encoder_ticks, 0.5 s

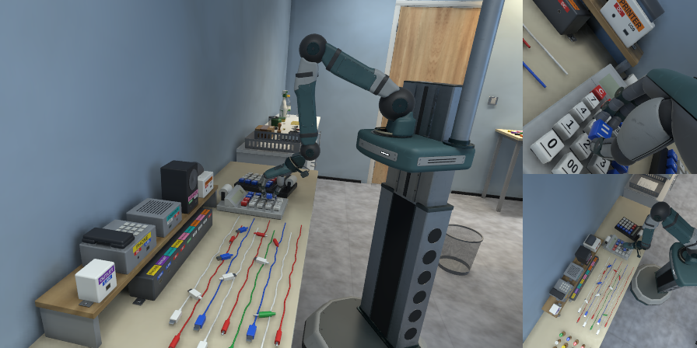R joints 27 55 135 -55 -8, 438 -181 877, 10 -14 -98, 93 -35 14, 19, tips 15 30 124, 24 63 126, 7 65 125. Torso joints 776. Base. Camera 846 963 1373, -29 -90 -32, -96 29 5
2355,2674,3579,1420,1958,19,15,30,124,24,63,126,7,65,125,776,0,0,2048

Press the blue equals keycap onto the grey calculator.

2467,2731,3638,1268,1953,4,17,40,122,23,56,124,6,60,124,776,0,0,2048
